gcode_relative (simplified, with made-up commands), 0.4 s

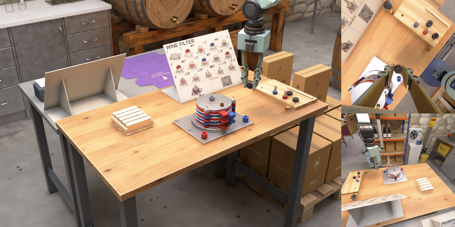R 719 126 140, 0 -1 -100, -89 -46 0, 30. Camera -432 1355 899, 72 -49 -48, -57 -82 -2

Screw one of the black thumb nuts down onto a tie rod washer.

G91 G1 X-9.3 Y52.4 Z9.6 A0.0 B0.1 C32.0 S19.6
